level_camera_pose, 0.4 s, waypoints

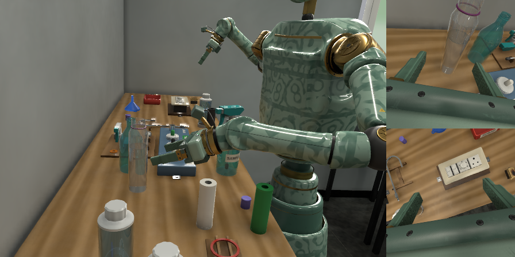R 53 136 1577, -52 85 5, 8 -1 100, 110. L -56 302 707, -88 41 25, 27 0 96, 84. Base. Camera 427, 2 31 95, 100 -7 0
R513534644448585505508499600110 L486575427412541525527500596084 B500500500

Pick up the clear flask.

L483575431413541527530500595084 B500500513
